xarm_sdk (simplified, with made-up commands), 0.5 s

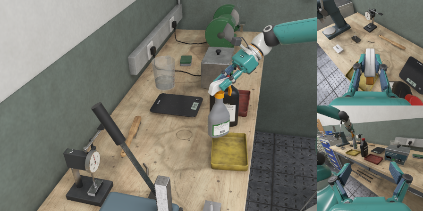R 417 -70 262, 14 99 -7, 99 -15 0, 96. L 293 579 286, 7 83 -55, 100 -8 1, 24. Camera -501 1176 832, 77 -35 -53, -45 -89 -8
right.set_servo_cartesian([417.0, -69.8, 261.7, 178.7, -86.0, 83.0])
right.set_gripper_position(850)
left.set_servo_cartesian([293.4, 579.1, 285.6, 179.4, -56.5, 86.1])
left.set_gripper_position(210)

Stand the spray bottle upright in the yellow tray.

right.set_servo_cartesian([416.7, -70.2, 261.7, 178.2, -86.0, 83.4])
left.set_servo_cartesian([247.5, 558.4, 258.9, 179.6, -56.9, 92.7])
left.set_gripper_position(158)
